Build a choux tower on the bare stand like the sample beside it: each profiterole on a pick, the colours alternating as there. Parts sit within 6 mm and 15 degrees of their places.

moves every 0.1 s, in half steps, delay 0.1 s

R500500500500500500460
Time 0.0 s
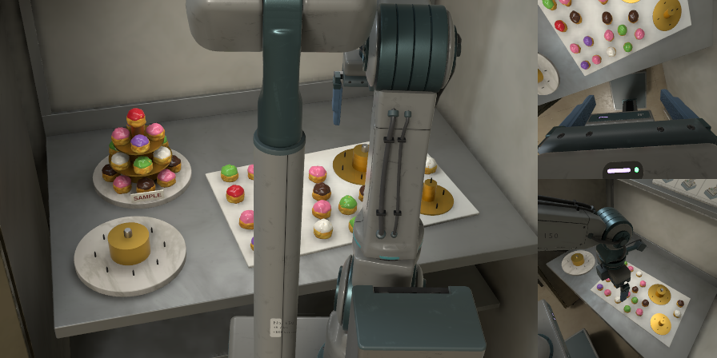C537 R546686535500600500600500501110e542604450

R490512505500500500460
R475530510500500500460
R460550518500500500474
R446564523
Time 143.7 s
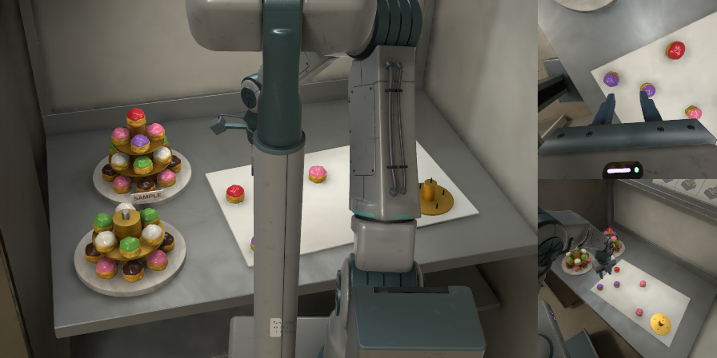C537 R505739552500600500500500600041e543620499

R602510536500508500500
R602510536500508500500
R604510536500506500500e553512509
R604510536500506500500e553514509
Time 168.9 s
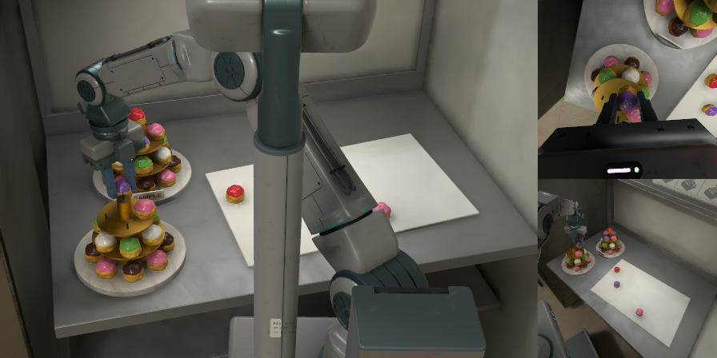C537 R432735542506600493570500571033e495639502

R500520498
R502514500
R502510500
R500506500
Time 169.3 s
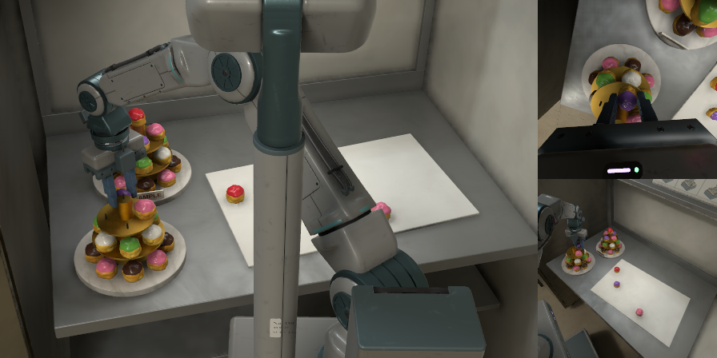C537 R432738542506600493570500571033e495640503

hold
R500500500
hold
hold
R500500500500500500514
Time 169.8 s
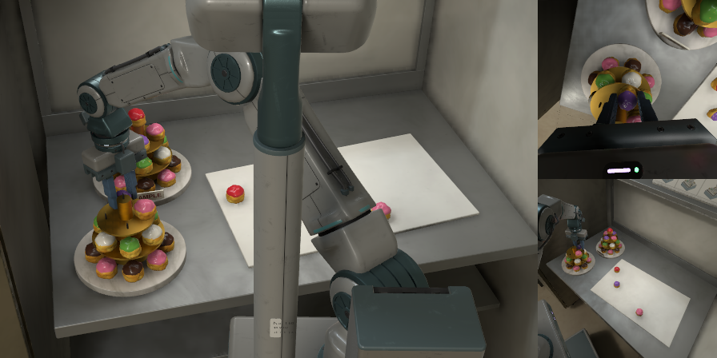C537 R432738542506600494570500571033e494640503

hold
hold
hold
R502486500500500500505
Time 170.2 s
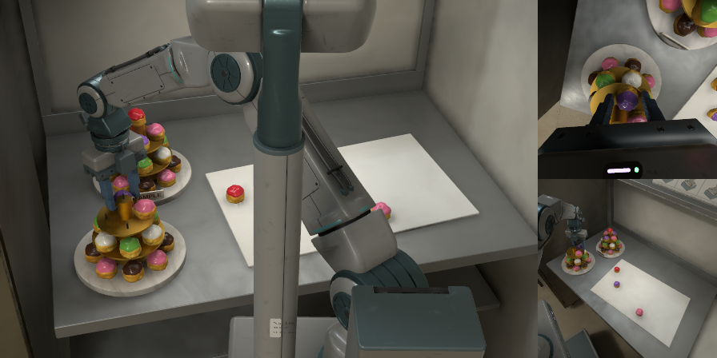C537 R432738542506600494570500571047e494640503

R502462502
R508444503500502500500
R521438506500504500500
R541454510500506502500
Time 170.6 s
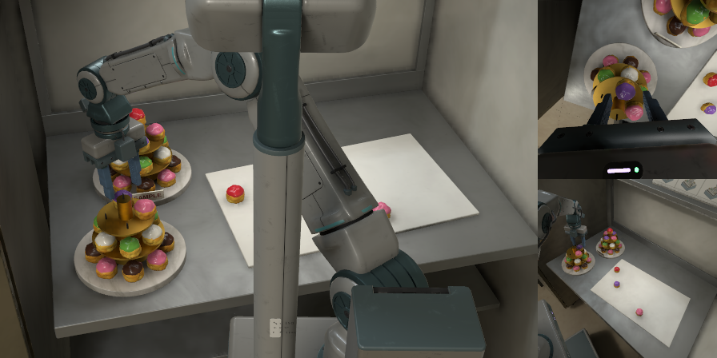C537 R434728543506600494571500570052e498635500

R562482518502506502500
R579506525502506502500
R589520526502508502500
R593530525502510502500
